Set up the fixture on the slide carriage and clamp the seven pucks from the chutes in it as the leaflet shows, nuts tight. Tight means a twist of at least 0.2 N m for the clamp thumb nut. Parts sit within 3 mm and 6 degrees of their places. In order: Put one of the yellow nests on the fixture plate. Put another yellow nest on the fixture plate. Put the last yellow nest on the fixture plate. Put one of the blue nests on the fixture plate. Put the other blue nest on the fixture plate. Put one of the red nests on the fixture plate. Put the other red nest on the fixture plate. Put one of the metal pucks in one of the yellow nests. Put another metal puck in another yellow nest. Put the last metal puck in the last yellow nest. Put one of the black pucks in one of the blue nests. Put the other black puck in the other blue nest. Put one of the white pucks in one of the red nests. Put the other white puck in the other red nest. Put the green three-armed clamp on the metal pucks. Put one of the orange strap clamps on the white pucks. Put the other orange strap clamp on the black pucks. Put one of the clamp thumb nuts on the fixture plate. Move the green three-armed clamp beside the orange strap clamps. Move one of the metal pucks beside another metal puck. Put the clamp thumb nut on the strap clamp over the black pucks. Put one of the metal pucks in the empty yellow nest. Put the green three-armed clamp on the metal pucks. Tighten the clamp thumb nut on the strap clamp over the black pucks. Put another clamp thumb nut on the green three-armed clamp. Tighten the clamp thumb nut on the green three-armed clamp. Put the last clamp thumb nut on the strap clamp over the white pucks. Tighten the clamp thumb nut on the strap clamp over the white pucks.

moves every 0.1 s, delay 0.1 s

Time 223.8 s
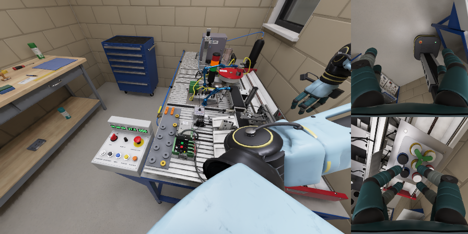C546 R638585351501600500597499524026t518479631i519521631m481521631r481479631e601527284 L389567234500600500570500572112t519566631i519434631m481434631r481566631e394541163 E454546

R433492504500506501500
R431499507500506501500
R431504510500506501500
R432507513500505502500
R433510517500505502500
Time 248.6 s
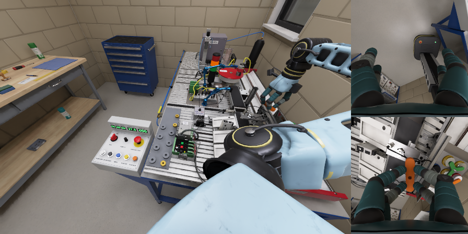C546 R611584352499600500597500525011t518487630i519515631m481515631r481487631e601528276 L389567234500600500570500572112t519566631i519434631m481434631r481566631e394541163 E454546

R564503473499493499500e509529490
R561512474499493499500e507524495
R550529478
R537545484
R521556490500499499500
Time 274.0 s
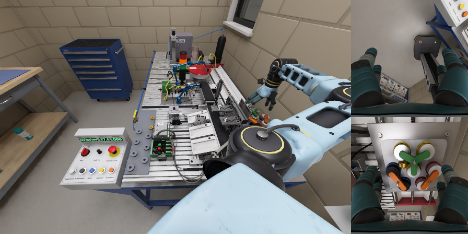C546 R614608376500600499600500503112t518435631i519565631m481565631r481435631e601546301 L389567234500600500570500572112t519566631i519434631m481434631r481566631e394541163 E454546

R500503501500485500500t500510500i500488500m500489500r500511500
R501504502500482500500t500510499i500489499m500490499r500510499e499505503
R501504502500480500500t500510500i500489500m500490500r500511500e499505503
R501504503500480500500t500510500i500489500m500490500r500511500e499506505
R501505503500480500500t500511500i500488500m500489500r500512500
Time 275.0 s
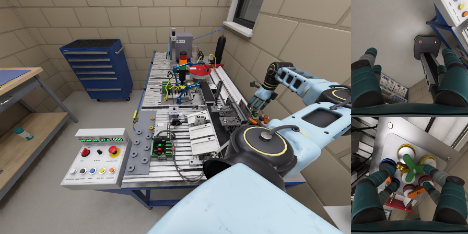C546 R615612378500600499587500550043t518470632i519529631m481532632r481470631e600550304 L389568234500600500570500572112t519566631i519434631m481434631r481566631e394541163 E454546

R500499499t500505500i500495500m500494500r500506500
Rt500503499i500497499m500497499r500503499
Rt500507498i500490498m500492498r500510498
Rt500501500i500499500m500498500r500502500
R500502499
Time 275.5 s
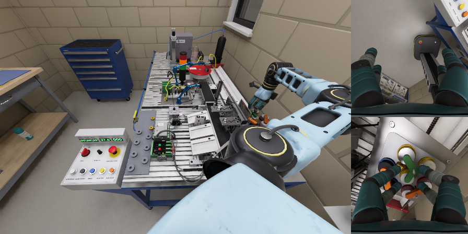C546 R615612379500600499585500553025t518480630i519520630m481522631r481479630e600550304 L389568234500600500570500572112t519566631i519434631m481434631r481566631e394541163 E454546

R500507499
R499511499m500501500
R499513499r500499500
R499511499
hold
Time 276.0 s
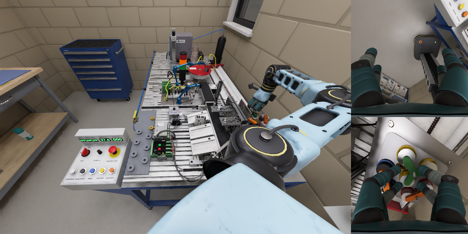C546 R615616379500600499585500552029t518478631i519523631m481522631r481478631e600550305 L389568234500600500570500572112t519566631i519434631m481434631r481566631e394541163 E454546

hold
hold
R500499498
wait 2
R500502499
R500504499
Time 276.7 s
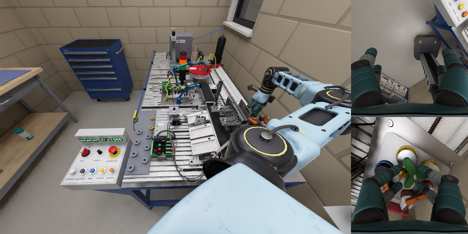C546 R615618379500600499585500552029t518478631i519523631m481522631r481478631e600550305 L389568234500600500570500572112t519566631i519434631m481434631r481566631e394541163 E454546

R500506499
R500506499
hold
hold
hold
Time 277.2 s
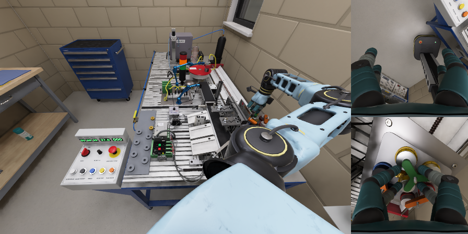C546 R615620379500600499585500552029t518478631i519523631m481522631r481478631e600551305 L389568234500600500570500572112t519566631i519434631m481434631r481566631e394541163 E454546

hold
Rt500506500i500495500m500495500r500505500
hold
Rt500501500i500495500m500495500r500505500
Ri500495500m500495500r500505500
R501500499i500495500m500495500r500505500
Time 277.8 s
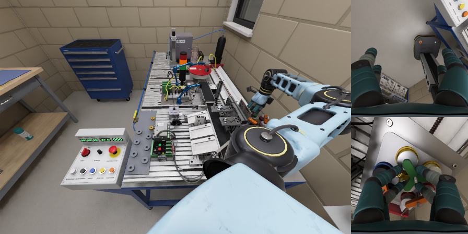C546 R615620379500600499585500553022t518480632i519518631m481518631r481483631e600551306 L389568234500600500570500572112t519566631i519434631m481434631r481566631e394541163 E454546

Ri500495500m500499500r500501500
Rt500504499i500498499m500497499r500503499
Rt500508498i500493497m500491497r500509497
Rt500513496i500486494m500483493r500516494
Rt500515494i500482491m500479490r500519491
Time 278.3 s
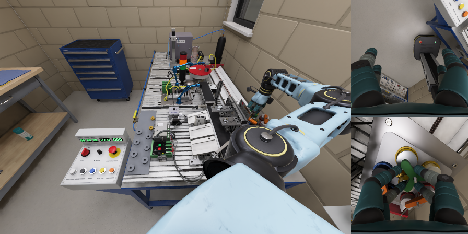C546 R615620379500600499585500553018t518480631i519514631m481517631r481486631e600551305 L389568234500600500570500572112t519566631i519434631m481434631r481566631e394541163 E454546

Ri500482492r500517492
hold
Ri500484493m500480491r500515493
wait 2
R500491499
R500482499
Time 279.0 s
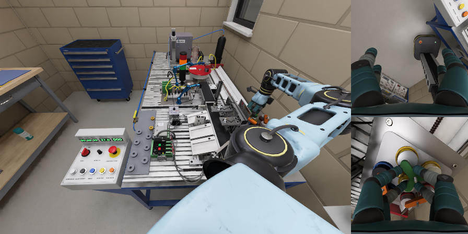C546 R615620379500600499585501553016t518481630i519514630m481516631r481487630e600551305 L389568234500600500570500572112t519566631i519434631m481434631r481566631e394541163 E454546

R502475497501503500500t501512496m500479490r500516492
R504474494500506500500
R509480488500511500500e504498489
R512489483500516500500
R515496480500520500500
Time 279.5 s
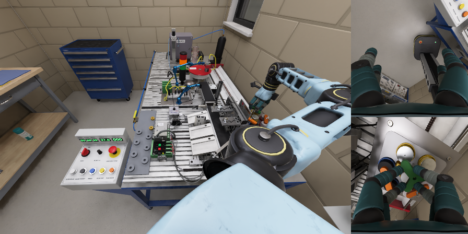C546 R616611377500600500589500546015t518482630i519514630m481516631r481486630e601549302 L389567234500600500569500572112t519566631i519434631m481434631r481566631e394541163 E454546

R516499479500521500500
R517500478500522500500
R517500478500521500500
R515499480500519500500
R512499484500516500500
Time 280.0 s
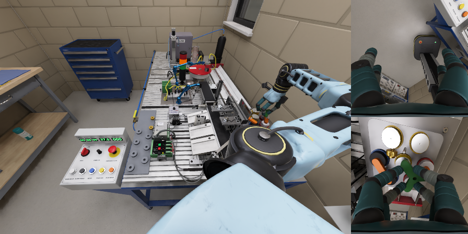C546 R623610368500600500599500516015t518482630i519514630m481516631r481486630e604547294 L389567234500600500569500572112t519566631i519434631m481434631r481566631e394541163 E454546

R508499489
R504499494500505500500
hold
hold
hold
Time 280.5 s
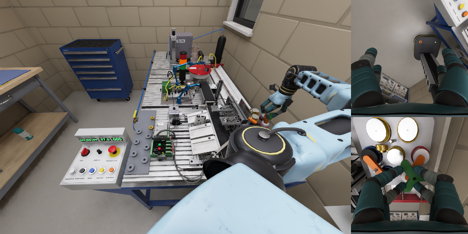C546 R626610365500600500600500505015t518482630i519514630m481516631r481486630e604546292 L389567234500600500570500572112t519566631i519434631m481434631r481566631e394541163 E454546

R500501499i500483492m500481492r500518492
R500503500
R500504500
R500505500
R501506499
R500506499
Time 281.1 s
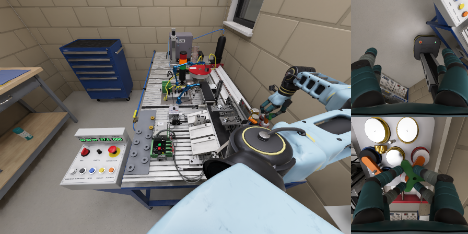C546 R626612365500600500600500505015t518482630i519514630m481516631r481486630e604547293 L389567234500600500570500572112t519566631i519434631m481434631r481566631e394541163 E454546

R500506499
R500506499
R500506499
R500505499
R500505499
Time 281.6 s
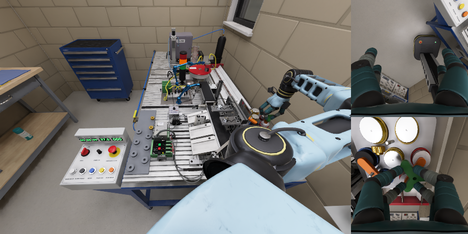C546 R626615365500600500600500505015t518482630i519514630m481516631r481486630e604548294 L389567234500600500570500572112t519566631i519434631m481434631r481566631e394541163 E454546

R500506499
R499505499
hold
hold
R500500499
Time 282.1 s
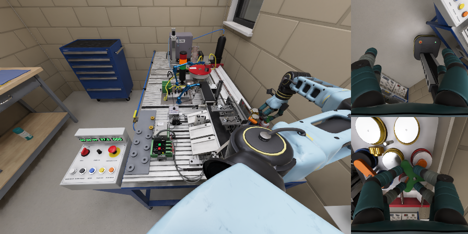C546 R626617365500600500600500505015t518482630i519514630m481516631r481486630e604548294 L389567234500600500570500572112t519566631i519434631m481434631r481566631e394541163 E454546

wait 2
Rt500506498i500491496m500490496r500509496
R500498499t500501500i500501500m500501500r500501500
Rt500498500i500502500m500502500r500498500
R500496499t500497500i500502500m500503500r500497500
R500489499i500501500
R499482500
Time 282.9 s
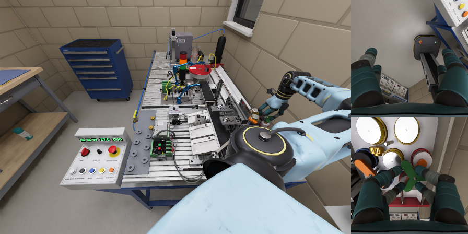C546 R626616365500600500600500505021t518479630i519517631m481519631r481483630e604548293 L389567234500600500569500572112t519566631i519434631m481434631r481566631e394541163 E454546

R493479504503500500500i500503500m500502500r500497500
R486481509506501500500i500504500r500497500
R479487515509501500500r500497500
R475493518512501501500i500503500m500501500
R473497521513501501500e502505492
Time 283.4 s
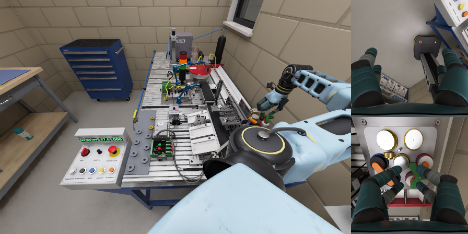C546 R620609370500600508600500504025t518479630i519520631m481521631r481480630e604546291 L389567234500600500570500572112t519566631i519434631m481434631r481566631e394541163 E454546

R472499521513501501500e502507493
R474501520512501501500
R478505518511500501500r500499500
R485510513
R493514508504500500500
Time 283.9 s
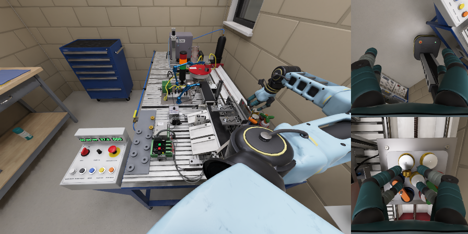C546 R610610379499597524600500503027t518479630i519521631m481521631r481479630e605548290 L389567234500600500570500572112t519566631i519434631m481434631r481566631e394541163 E454546

R498511504
hold
hold
hold
hold
R499503500501500500500i500498500m500497499r500502500
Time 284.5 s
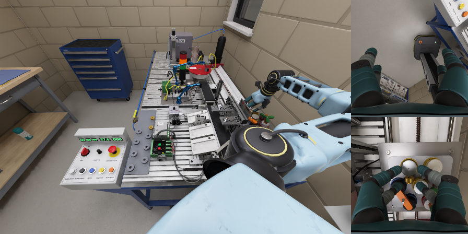C546 R610613380499597525600500503027t518479630i519522631m481521631r481478630e605548291 L389567234500600500569500572112t519566631i519434631m481434631r481566631e394541163 E454546

R499507501t501505499i500492498m500491497r500508498
R499510501502500500500t501501500i500497500m500497499r500502500
R499509501502500500500t500506499i500491498m500491498r500509498
R500506500t500498501i500503501m500504502r500497501
Rt500498501
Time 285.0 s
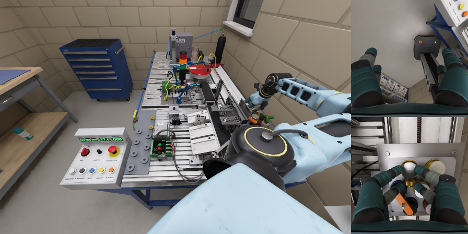C546 R609617381499596527600500503016t519483630i519515630m481514629r481485629e605549291 L389567234500600500569500572112t519566631i519434631m481434631r481566631e394541163 E454546

hold
hold
hold
R500500499
R500502500
R500504500
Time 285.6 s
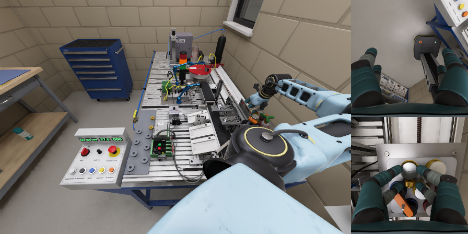C546 R609617381499596528600500503024t519480631i519520631m481520631r481480631e605549291 L389567234500600500570500572112t519566631i519434631m481434631r481566631e394541163 E454546

R500505501
R500504501
R500504500
R500503500
R500503500
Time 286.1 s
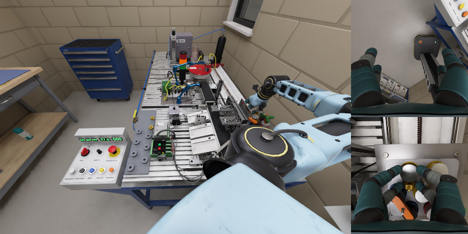C546 R609620382499596528600500503024t519480631i519520631m481520631r481480631e604550292 L389567234500600500570500572112t519566631i519434631m481434631r481566631e394541163 E454546

R500502500
hold
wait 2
Rt500505500i500496500m500495500r500504500
hold
Ri500496500m500496500
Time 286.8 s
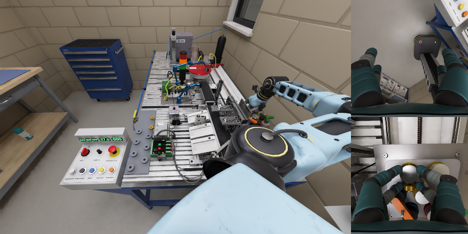C546 R609620382500596528600500503020t519482631i519518631m481518631r481482631e604550293 L389567234500600500569500572112t519566631i519434631m481434631r481566631e394541163 E454546

Ri500497500m500496499r500503500
Rt500505498i500492498m500491497r500507498
Rr500507498
Rt500499500i500501500m500501500r500500501
Rt500499501i500502501
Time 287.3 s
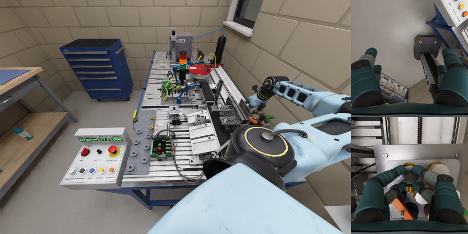C546 R609620382499596528600500503012t519486630i519514630m481513630r481486630e604550293 L389567234500600500570500572112t519566631i519434631m481434631r481566631e394541163 E454546

Rm500503501
R500500498
hold
Ri500499500m500500501
Rm500499500
R500498499m500499500
R500497499
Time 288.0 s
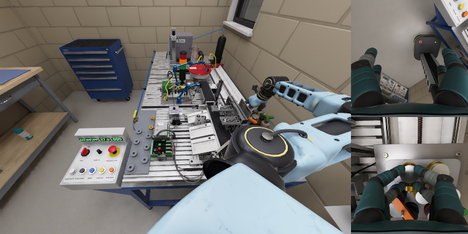C546 R609620382500596527600500503014t519485631i519515631m481515632r481485631e604550293 L389567234500600500570500572112t519566631i519434631m481434631r481566631e394541163 E454546

R500495499
R500494499
R500493499
R500494499
R500495499
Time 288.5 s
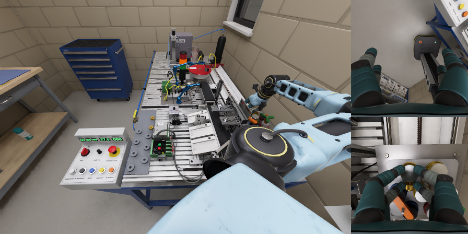C546 R609618382499596528600500503014t519485631i519515631m481515631r481485631e604549292 L389567234500600500569500572112t519566631i519434631m481434631r481566631e394541163 E454546

hold
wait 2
Rt500497500i500503500m500502500r500498500
R500500497499500500500e500503499
R500501494498500500500t500498500
R500502495
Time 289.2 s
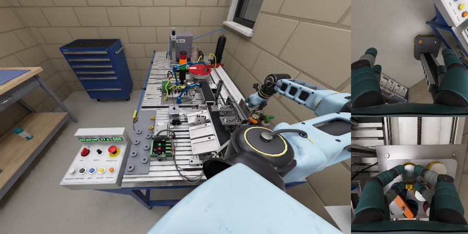C546 R609617382500596527600500503018t519482631i519517631m481516631r481483631e604549292 L389566234500600500569500572112t519566631i519434631m481434631r481566631e394541163 E454546

R500502497
R500503499
R500503500
R500504500
hold
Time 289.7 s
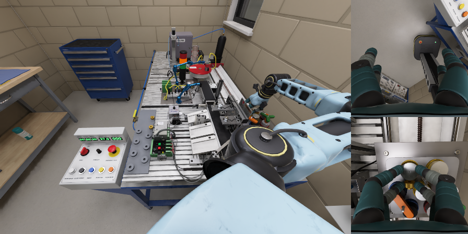C546 R609618381499597526600500503019t519482631i519518631m481517632r481483632e604549292 L389566234500600500570500572112t519566631i519434631m481434631r481566631e394541163 E454546

R500502499
hold
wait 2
Rt500502499i500498499m500498499r500502499
Rt500505499i500493498m500493498r500507498
Rt500508497i500487495m500487495r500513495
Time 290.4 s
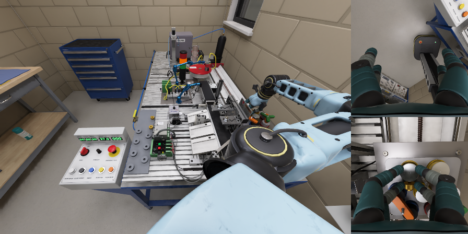C546 R609619381499597526600500503018t519483631i519517631m481516631r481484631e604549293 L389566234500600500569500572112t519566631i519434631m481434631r481566631e394541163 E454546

hold
Rt500502499i500496499m500495498r500505498
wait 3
Ri500501500
hold
hold
R500499500
R500498500
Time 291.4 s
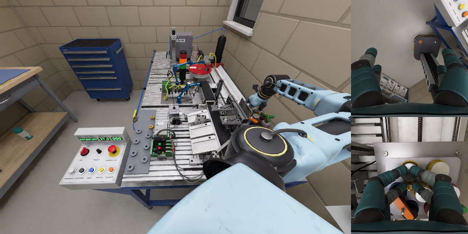C546 R609619381500597526600500503003t519489629i519508628m481512630r481488630e604549293 L389566234500600500570500572112t519566631i519434631m481434631r481566631e394541164 E454546

R500498501
Rt500501500i500499500m500494498r500505498
R500499501m500495499
Rr500504499
Ri500499500
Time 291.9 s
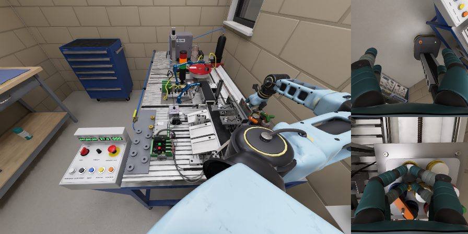C546 R609618382499597526600500503002t519490629i519508628m481510629r481490629e604549293 L389566234500600500570500572112t519566631i519434631m481434631r481566631e394541164 E454546

hold
Rr500504499
hold
hold
R500490499
R500481498t500497501i500504501m500500499r500499500
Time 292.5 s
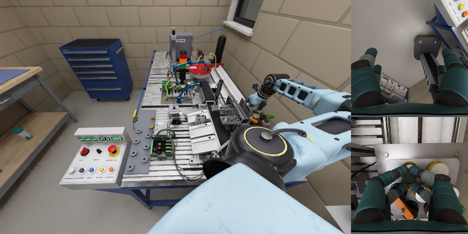C546 R609618382500597526600500503001t519490629i519507628m481509629r481492629e604549293 L389566234500600500570500572112t519566631i519434631m481434631r481566631e394541164 E454546

R500476498499504501500t500491502i500510502m500509501r500491502
R500477499499508501500t500489502i500514503m500514502r500486502
R500484500498515502500t500491501r500488502
R500491501497519503500
R500496501497522503500
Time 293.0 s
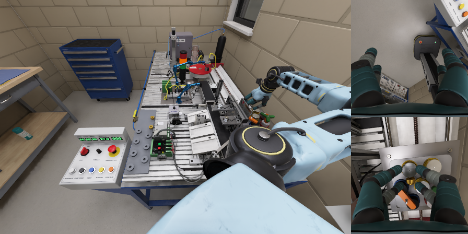C546 R609610382501597524599502489026t519478631i519520631m481520631r481479631e604546294 L389566234500600500570500572112t519566631i519434631m481434631r481566631e394541164 E454546

R500498501497524503500i500502500e498500507
R500499500497524503500
R500499500497524503500
R500499500497524503500
R500499501497524502500
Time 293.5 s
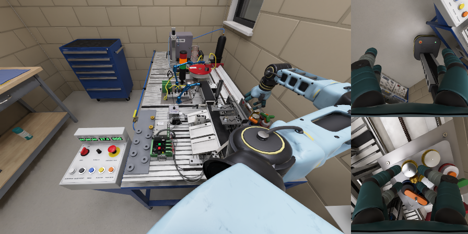C546 R609610383504598518589505455028t519478631i519522631m481521631r481478631e603546297 L389566234500600500569500572112t519566631i519434631m481434631r481566631e394541163 E454546

R500499500497524502500
R499499500497524503500
R500499501497524503500
R500499501497523503500
R500500501497523503500
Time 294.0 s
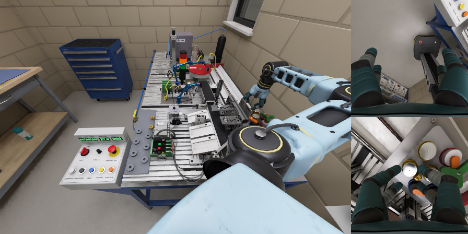C546 R609610383505599512568505427028t519478631i519522631m481521631r481478631e601545301 L389566234500600500570500572112t519566631i519434631m481434631r481566631e394541163 E454546

R500500500497524503500e496502511
R500500500497524503500
R500499500497524503500
R500499500497524503500
R500499500497524502500
